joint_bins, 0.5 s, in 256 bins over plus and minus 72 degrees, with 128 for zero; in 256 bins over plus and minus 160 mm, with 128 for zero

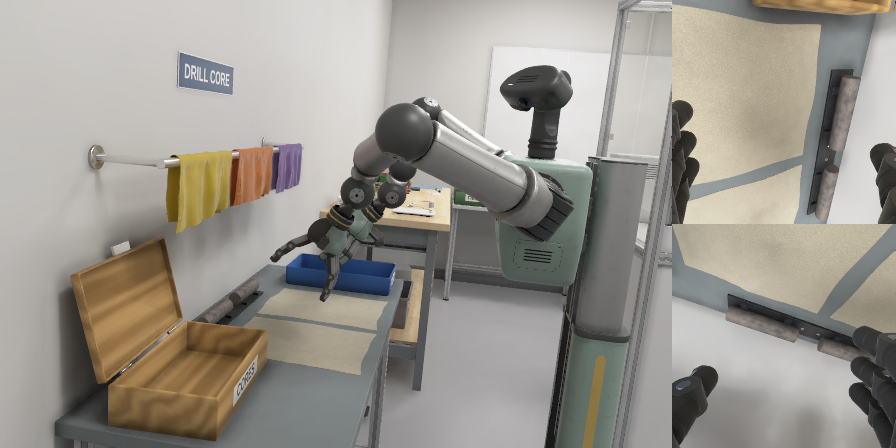R joints 125 19 -122 126 -64 -27 77, 567 -79 185, 69 3 -72, -33 90 -29, 97, tips 0 -58 145, 23 56 147, 0 56 147, -23 56 147. L joints 120 40 -115 122 -69 -13 -8, 563 181 177, 49 1 -87, 87 3 49, 126, tips 0 73 145, 23 -71 147, 0 -71 147, -23 -71 147. Torso joints 697. Base. Camera 209 1460 534, 21 -96 -17, -97 -23 7

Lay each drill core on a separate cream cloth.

125 132 123 116 142 134 89 133 128 136 128 128 117 128 128 117 128 128 117 128 123 121 127 114 132 129 121 186 128 118 128 128 142 128 128 142 128 128 142 128 129 128 128 128
